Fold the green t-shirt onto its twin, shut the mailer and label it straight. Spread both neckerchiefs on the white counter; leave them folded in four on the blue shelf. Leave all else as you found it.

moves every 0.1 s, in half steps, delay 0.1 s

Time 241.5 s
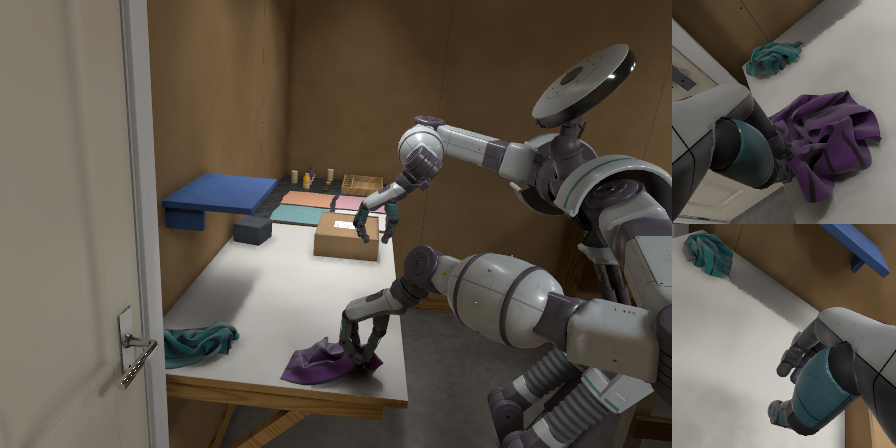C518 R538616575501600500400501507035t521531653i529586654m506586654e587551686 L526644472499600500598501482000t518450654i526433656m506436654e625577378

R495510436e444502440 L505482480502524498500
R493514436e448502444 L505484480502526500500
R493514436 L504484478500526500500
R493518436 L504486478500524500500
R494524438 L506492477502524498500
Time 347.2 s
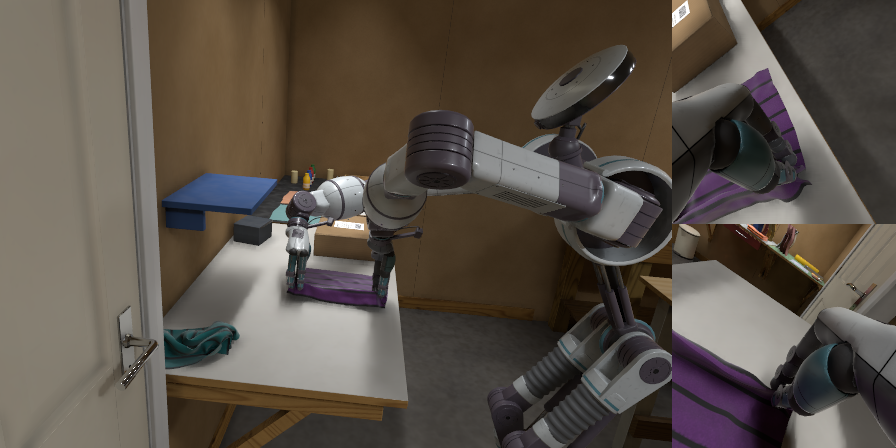C518 R483653567498597475494475403000t521546655i531563655m505558653e574595667 L545652562498597474493474404000t521453654i530436655m506441654e548531458

R500512504512500499500 L500512506510500499500
R500512506510500499500 L500510506510500499500
R501512508510500499500 L500512506510500499500
R501508508508500499500 L500512506510500499500
R500506506508500499500e496484498 L500510506508500499500
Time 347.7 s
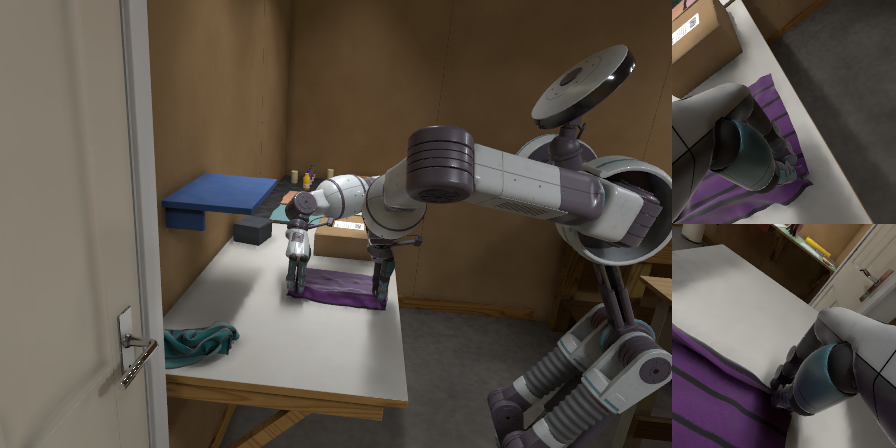C518 R483656569499599484494484402000t521546655i531563655m505558653e573592666 L545655564499599483493483402000t521453654i530436655m506441654e548536453

R501510508506500500500 L500508506508500499500
R501508508506500500500 L501508508506500500500
R501508508506500500500 L500508506506500500500
R500504506504500500500 L501504508
hold
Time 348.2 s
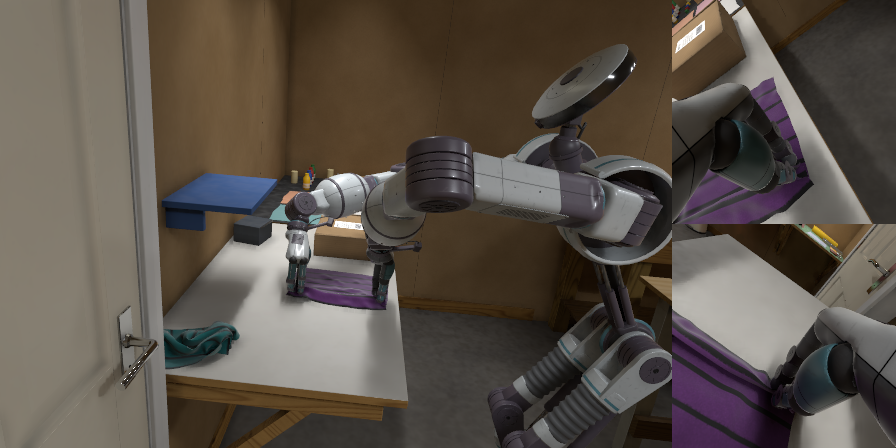C518 R483658571499599489494489401000t521546655i531563655m505558653e572590666 L545657566499599489493489401000t521453654i530436655m506441654e548540451

L500502502
hold
hold
R500500500502500500500 L500500500502500500500
R500504498506500500500 L502506498508500499500
R500508496512502499500 L502512496512500499500
